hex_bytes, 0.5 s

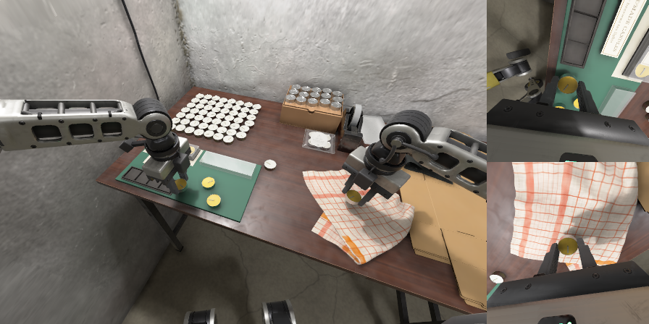R 284 436 270, 0 100 0, 61 0 -80, 35. L -172 435 306, 0 100 0, 34 0 94, 36. Base. Head -6 49. Camera 1237, 0 75 66, 100 0 0

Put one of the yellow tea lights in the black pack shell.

34E4D9795800800800B84A4F82282D7EB81C801B52800800800800800
